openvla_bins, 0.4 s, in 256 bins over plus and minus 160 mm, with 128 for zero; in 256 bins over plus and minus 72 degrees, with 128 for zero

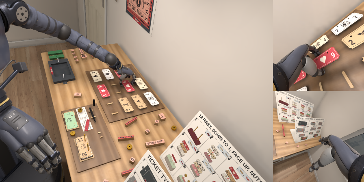R -246 148 532, -10 77 64, 92 32 -24, 96, tips 15 -12 123, 21 106 124, 4 106 125, -13 107 122, -28 104 102. L -61 -48 1399, -7 76 65, -91 22 -36, 60, tips 14 -9 124, 24 -84 126, 6 -84 125, -10 -40 66, -21 -39 59. Base. Camera 882, 10 -77 -64

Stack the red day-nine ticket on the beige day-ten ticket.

128 128 128 128 128 128 255 128 128 128 128 128 128 128 128 128 128 128 128 128 128 128 128 128 128 128 128 128 100 128 118 128 128 138 128 128 138 128 128 128 128 128 128 128 128 128 128
